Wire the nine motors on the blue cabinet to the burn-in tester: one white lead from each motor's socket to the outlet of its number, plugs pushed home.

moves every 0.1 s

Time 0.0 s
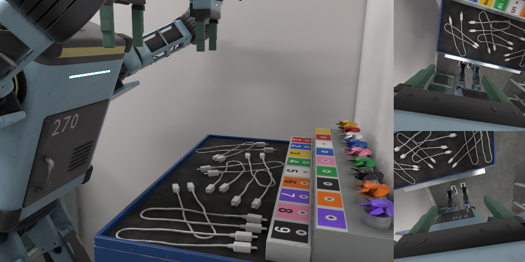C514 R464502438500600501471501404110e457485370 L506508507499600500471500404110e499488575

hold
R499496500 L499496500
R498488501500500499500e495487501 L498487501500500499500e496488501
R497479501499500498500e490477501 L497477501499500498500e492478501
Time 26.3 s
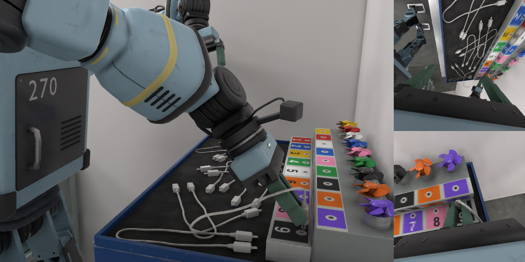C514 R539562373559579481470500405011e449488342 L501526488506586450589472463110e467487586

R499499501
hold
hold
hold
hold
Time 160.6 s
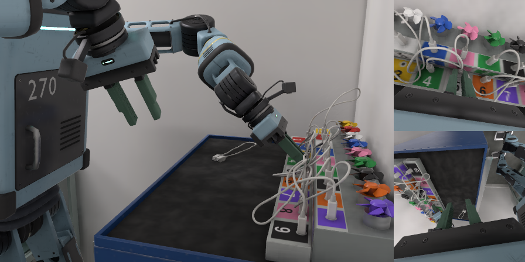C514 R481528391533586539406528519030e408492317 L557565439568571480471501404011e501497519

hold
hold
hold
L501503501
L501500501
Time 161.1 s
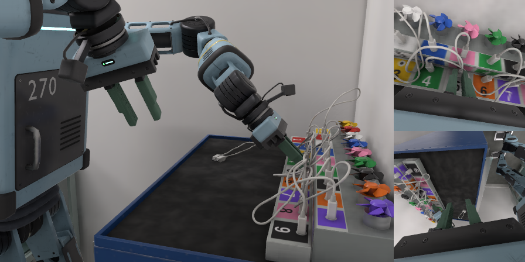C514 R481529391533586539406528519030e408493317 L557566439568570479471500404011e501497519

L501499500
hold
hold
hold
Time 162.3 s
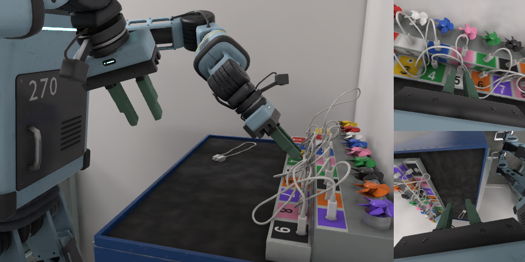C514 R481528391533586539406528518030e408492317 L552559441567571480471500404018e501493522

L470462510497497504512
L469475519491490515500
L467494527484482527500
L466505532482477533500
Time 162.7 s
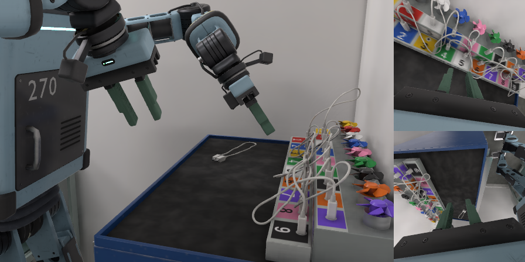C514 R481529391533586539406528519030e408492317 L538550450550584478493479402030e498487534

L466509533484475535500e492507537
L466509532487473535500
L465509531490472535500
L465509532493471536500
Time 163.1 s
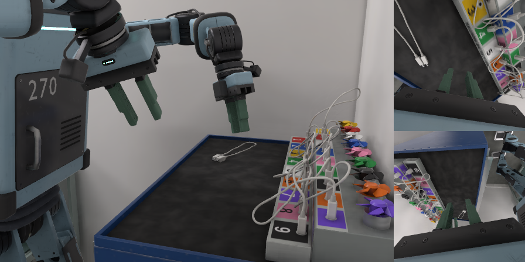C514 R481529391533586539406528519030e408492317 L523554464512596476545473415030e495491550

L466510532496471536500
L471517528499475531500
L477524522501480525500
L487527512501489515500
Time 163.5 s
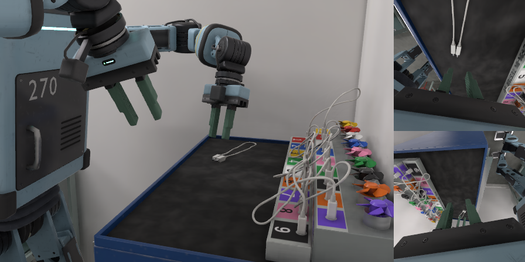C514 R481529391533586539406528519030e408492317 L512562475481594474577498437030e491498559

L495525504e501509501
L499515500
L500505500500500500500
hold
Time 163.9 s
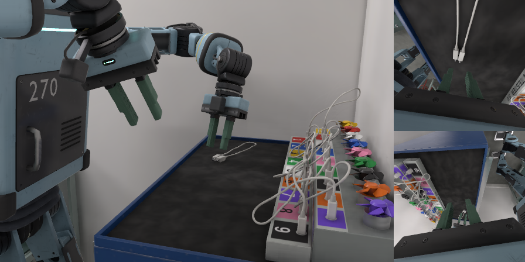C514 R481528391533586539406528518030e408493317 L511567476479594473578500438030e491500560

hold
L500508499500500501484
L500514497
L500516498
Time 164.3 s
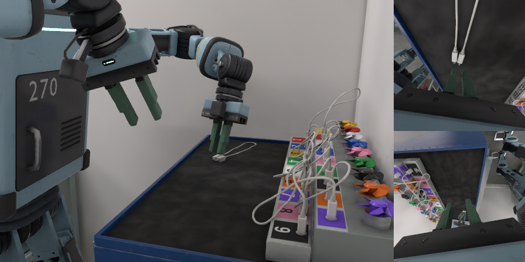C514 R481529391533586539406528519030e408493317 L511570475478594473578500438014e492502559

L500515499501500500500
L500513499
L500510500500500500486
hold
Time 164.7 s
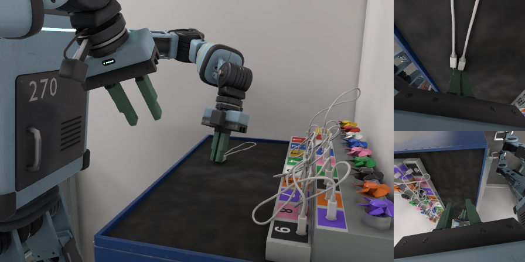C514 R481529391533586539406528519030e408493317 L511576475478594474578501437005e492504558

L501502501
hold
hold
L500501500
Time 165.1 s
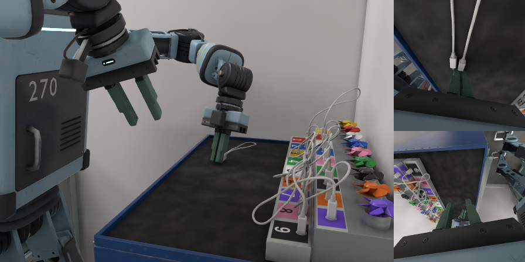C514 R481529391533586539406528519030e408493317 L511576475478594474578501438004e492504558

hold
hold
hold
L506498496
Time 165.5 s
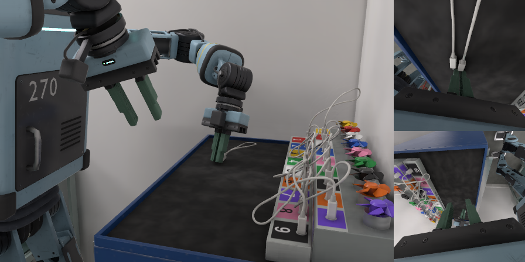C514 R481529391533586539406528519030e408493317 L511576475478594474578501438004e492504558

L512496492
L513497490
L511500492500500500514
L506502496
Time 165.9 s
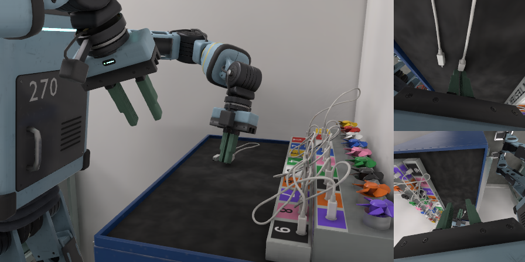C514 R481529391533586539406528519030e408493317 L517575471478594474578501438012e495505553

L502501499
hold
L500499500
L500493500
L501485501498500501526
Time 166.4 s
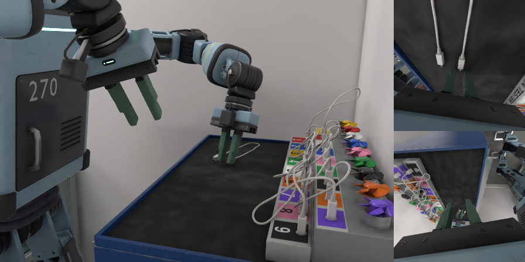C514 R481529391533586539406528519030e408493317 L517574471478594474578501438018e495504553

L504481505492500506500
L506482509486500511500
L507485511482500513500
L507488510482500513500
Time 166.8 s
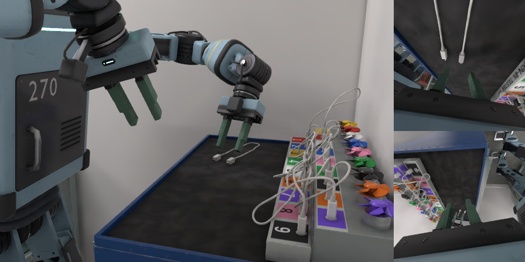C514 R481529391533586539406528519030e408493317 L519566474466584457578500438044e492507558

L506490509485500511500
L505493506490500508500
L502496503495500504500
hold
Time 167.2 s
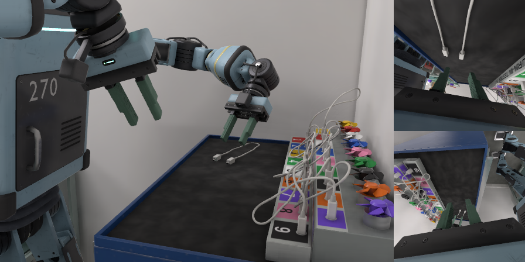C514 R481529391533586539406528519030e408493317 L521563477456571445578500438044e490511560

L500500500
hold
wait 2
L500509500500496500482e498500502
L499518500500493500500
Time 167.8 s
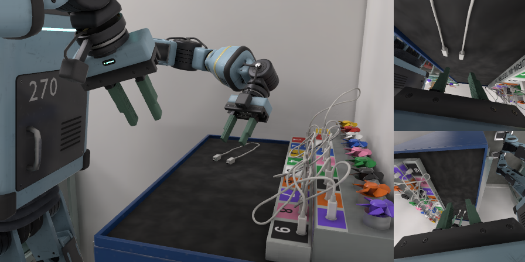C514 R481529391533586539406528519030e408493317 L521563477456571444579500438044e490512561

L499523501500493500500
L500524501500494501500
L500520500500496500500
L500514500500498500474
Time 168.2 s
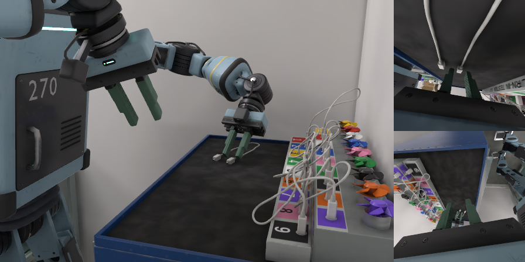C514 R481529391533586539406528519030e408493317 L521573477461570441584501446026e488515562

L500508500
hold
hold
hold
hold
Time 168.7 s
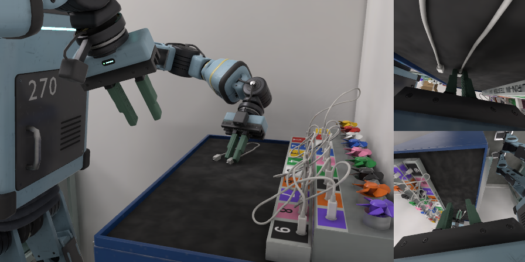C514 R481529391533586539406528519030e408492317 L521575477462570440585501447011e488516562

L501488500500500499500
L503474499500501496500
L513467498501506483500
L524470497502512470500e503475501
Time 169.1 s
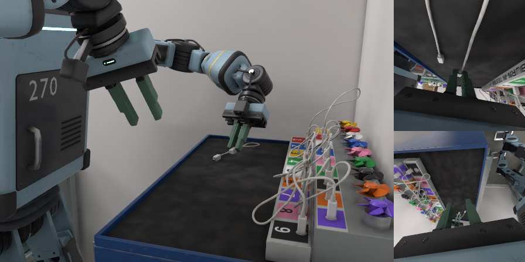C514 R481529391533586539406528519030e408493317 L522568477465573441584496446011e488512564

L532475496504516463500
L535480496507518460500
L537483496510520459500
L537485496512520459500
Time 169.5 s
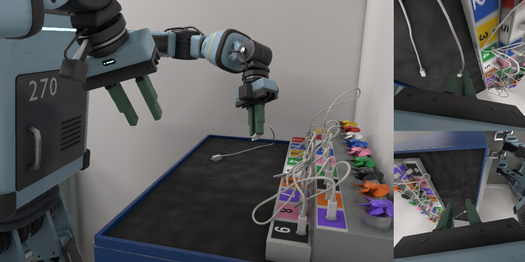C514 R481529391533586539406528519030e408493317 L539557475503588453547458423011e490503562

L537488496515520461500
L537489497518520462500
L536492497521520463500e506487486
L536495497523519464500e507490484
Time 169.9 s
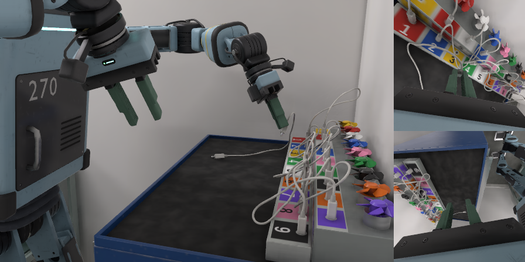C514 R481529391533586539406528519030e408493317 L555553473542585468495467406011e492497557

L533503496522516469500e508497483
L528513497520512475500
L518520498512507485500
L508522499504502495500
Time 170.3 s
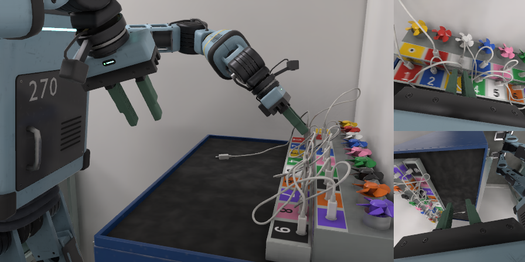C514 R481529391533586539406528519030e408493317 L566557471566572479470500405011e496498550

L502516501
L500506501
hold
hold
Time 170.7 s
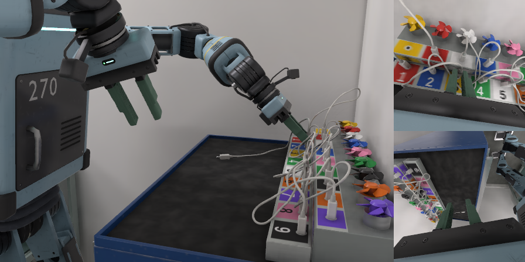C514 R481529391533586539406528519030e408493317 L567561471567571479470500405011e496500549

L500505500
L501510499500499501500
L501511499
L500509499
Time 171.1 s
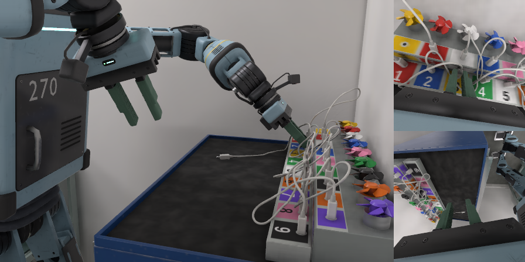C514 R481529391533586539406528519030e408493317 L567564471566572480471500404011e496502548

L500508500
L500510500
L500512500
L500513500
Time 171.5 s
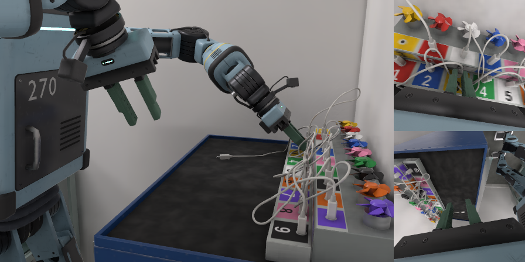C514 R481529391533586539406528519030e408493317 L567566471567571480471500404011e496503548

L500511501
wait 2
L500511500
L500512500
L501513501
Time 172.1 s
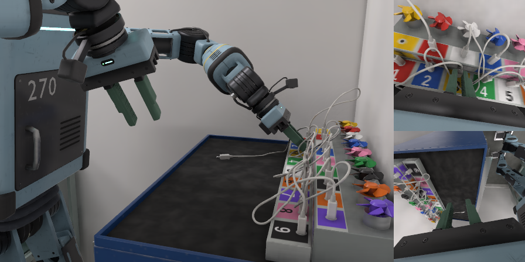C514 R480529391533586539406528519030e408493317 L567566471568570479471500404011e496504548

hold
hold
L500506501
L500500501
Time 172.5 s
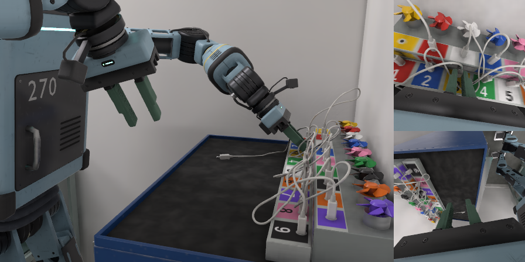C514 R481529391533586539406527519030e408493317 L567566471568571479471500404011e496504548

L500499500
hold
hold
hold
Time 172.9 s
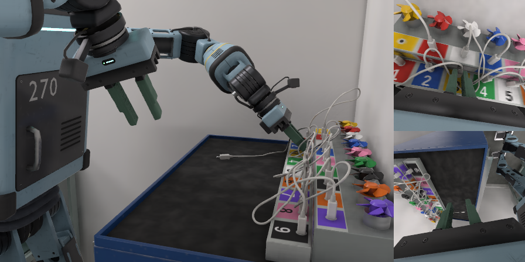C514 R481528391533586539406528519030e408493317 L567566471566572480471500404011e497503548

L500499500500500500515
L500499501500500500507
hold
hold
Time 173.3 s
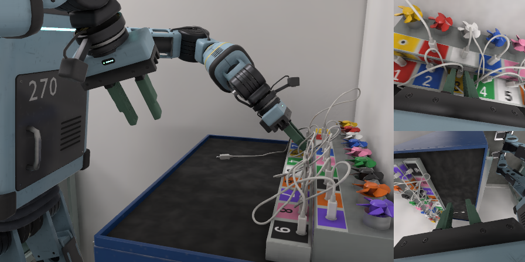C514 R481528391533586539406528519030e408493317 L567565471566572480471500404018e496503548

L498500500
L491492502
L482480505
L475468507
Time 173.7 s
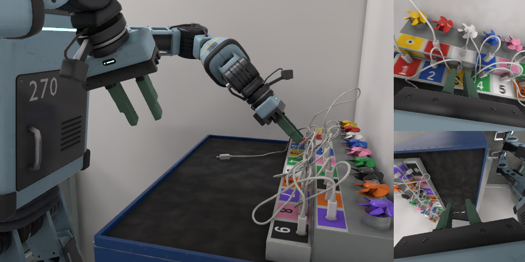C514 R481528391533586539406528518030e408493317 L562559473567572480471500404018e495501551

L472464508500499504512
L471477509499497516500
L470494509498496529500
L468504509498495537500
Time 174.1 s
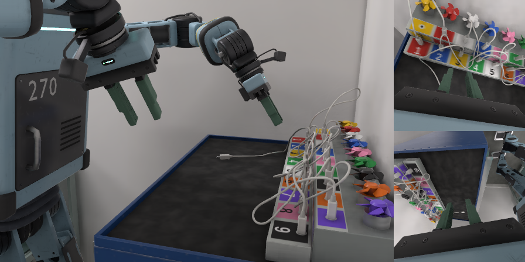C514 R481529391533586539406528519030e408493317 L549551477544588481477491403030e492493557

L466508509498493541500
L463510508500492543500
L462509508502492545500
L461507509503491546500
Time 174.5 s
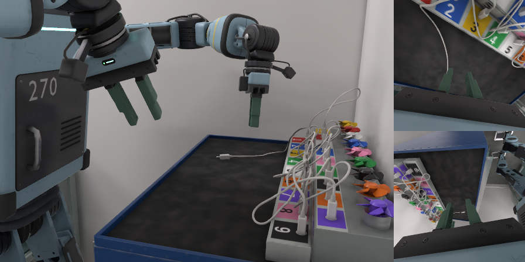C514 R481529391533586539406528519030e408493317 L535554481493598484495484401030e494494552

L461507509505491546500
L465511509506493543500
L470518507506495537500
L479523505505496526500
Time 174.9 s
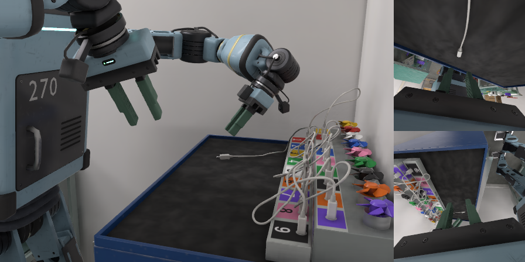C514 R481529391533586539406528519030e408493317 L520559485438577488513496401030e498504543

L490525503503498512500
L498520501
L500510500
L500503500500500500500
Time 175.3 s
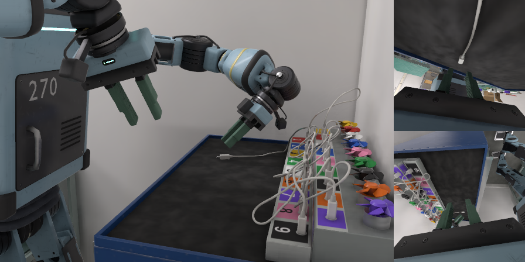C514 R481528391533586539406528518030e408493317 L518567485430570489515500401030e498510540

hold
hold
L501511500500500500496
L501520500
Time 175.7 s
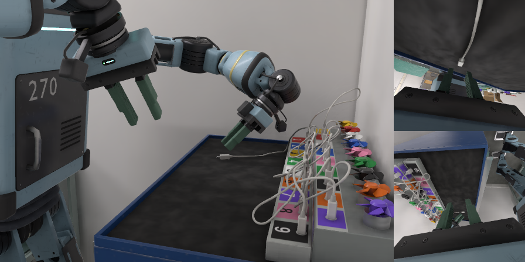C514 R481529391533586539406528519030e408493317 L518570485430570489515500401026e498511539

L501522500
L501517500501501500500
L500510500
L500503500500500500500
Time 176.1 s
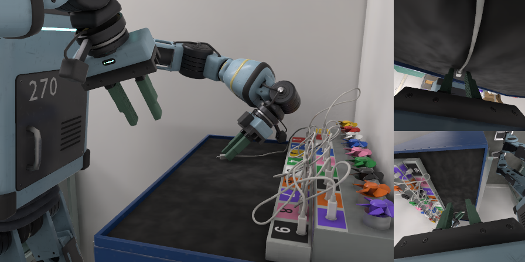C514 R481528391533586539406528519030e408493317 L518575485429570490514501401026e498515536

L500502500
L500502500500500500474
hold
hold
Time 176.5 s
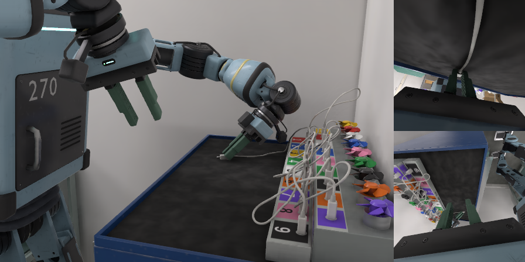C514 R481529391533586539406528519030e408493317 L518575485429570490515500401011e498515536

hold
hold
hold
L499488501e500490504
L502475501500500498500e500482509
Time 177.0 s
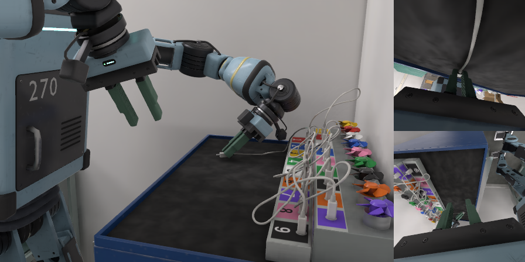C514 R481529391533586539406527519030e408493317 L518574486429570490514501401011e499513537

L515467504497501489500e499475514
L527470508496503480500
L538472510494504473500
L543478511494505470500
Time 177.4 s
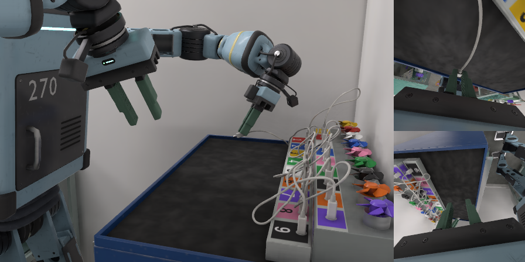C514 R481529391533586539406528519030e408492317 L531560489455588487508489401011e497502544

L546479512495505468500
L548478512496506467500
L549479512497507466500
L549481512498506466500
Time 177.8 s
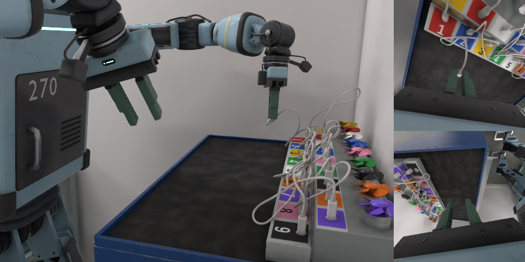C514 R481529391533586539406528519030e408493317 L552551494501599483491483402011e494495553

L550483513498506465500e490492520
L550483513499506465500
L550484514501506465500
L548488513502505466500
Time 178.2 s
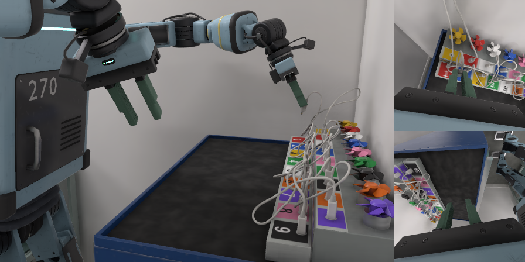C514 R481529391533586539406528519030e408493317 L572544499543588480476489403011e490493561

L538504510502504472500
L525521507502503481500
L512528504501501490500
L504525501
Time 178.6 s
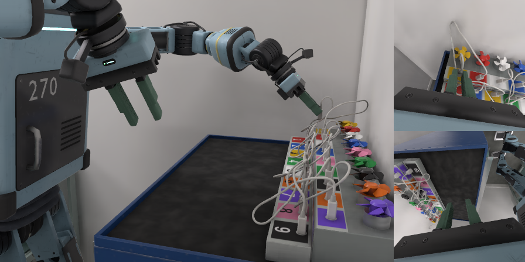C514 R481529391533586539406528519030e408493317 L584551502567571479470500405011e489499563

L500516500
hold
hold
hold
L500501500500500500500
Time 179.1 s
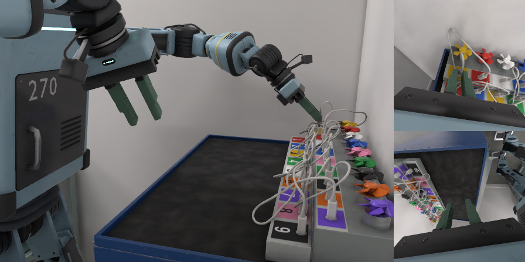C514 R481529391533586539406528519030e408493317 L584553502567571479470500405011e489501563

L500500500
L498495496
L497491493
L497493491
